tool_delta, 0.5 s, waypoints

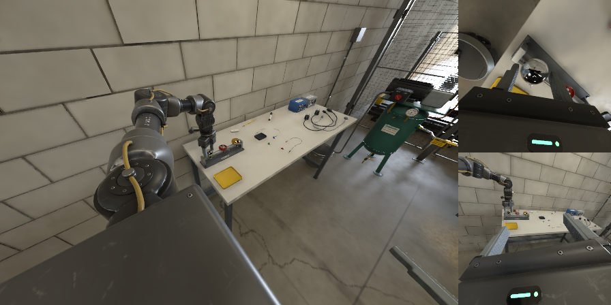R 321 255 92, -30 7 95, 87 -40 30, 110. L -117 577 668, 0 100 0, 43 0 90, 62. Camera 661, 0 66 75, 100 0 0

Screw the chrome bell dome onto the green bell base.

R500500500 L500500501500499370500
